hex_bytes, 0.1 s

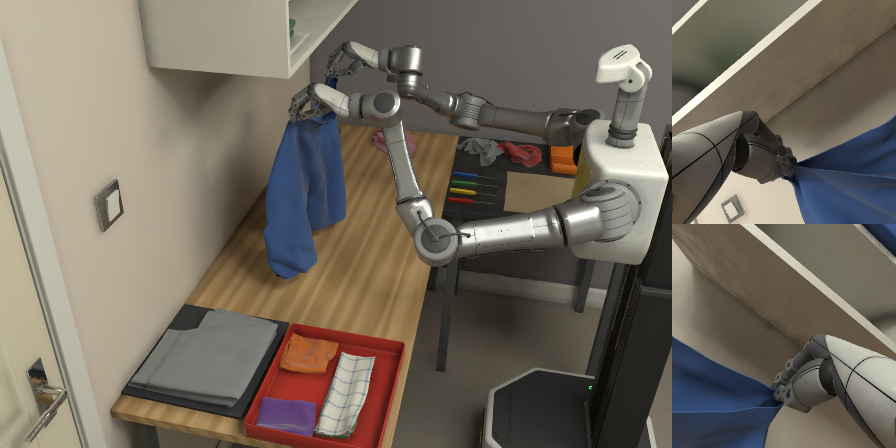R -14 664 1893, -74 64 18, -62 -77 15, 0, tips 18 45 134, 26 53 135, 4 49 133, -11 49 130. L -96 665 1581, -74 65 18, 63 76 -16, 0, tips 18 -46 135, 27 -56 136, 8 -54 135, -11 -51 132. Base. Camera 1195, 0 53 85, 100 0 0

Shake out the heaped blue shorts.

800800800800800800FFF800800800800800800800800800800800800800800800800800800FFF800800800800800800800800800800800800800800800
